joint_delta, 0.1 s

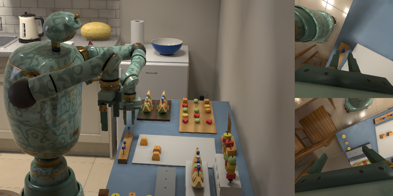R joints 136 62 -104 102 157 -130 88, 454 -344 1130, 0 0 -100, 0 100 0, 110. L joints 101 44 -106 130 109 -92 47, 365 154 889, 0 -1 -100, 93 38 -1, 26. Torso joints 285. Base. Camera 901 -1559 1721, -23 90 -37, 97 25 1

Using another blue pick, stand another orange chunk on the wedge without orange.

L493502498498491503497500 B500500500
